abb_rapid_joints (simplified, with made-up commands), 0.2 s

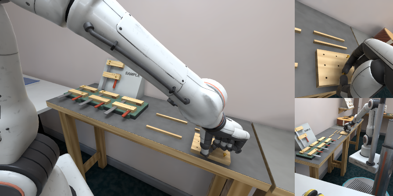R joints 34 -2 127 42 23 -69, 539 -234 20, 10 -3 -99, 97 -21 10, 0, tips 24 54 153, 26 79 156, 10 63 90, -14 59 81, -31 59 73. Torso joints 388. Base. Camera 95 -330 392, 65 63 -42, 72 -69 6
MoveAbsJ [34.4,-1.6,127.1,42.1,22.8,-68.8], v10, fine, tool0;
g_MoveTo 0.0;
Set_thumb [24.3,53.6,153.5];
Set_index [26.0,79.3,155.9];
Set_middle [9.6,62.6,90.4];
Set_ring [-14.3,58.6,80.7];
Set_little [-30.6,58.7,73.3];
Set_torso [387.7];
Set_base [0.0,0.0,0.0];

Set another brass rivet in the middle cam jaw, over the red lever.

MoveAbsJ [34.0,-2.6,126.6,38.6,23.7,-65.3], v80, fine, tool0;
Set_thumb [25.3,60.4,151.0];
Set_index [26.9,73.1,152.3];
Set_middle [9.6,64.5,88.7];
Set_ring [-14.2,60.6,79.0];
Set_little [-30.6,59.6,72.5];
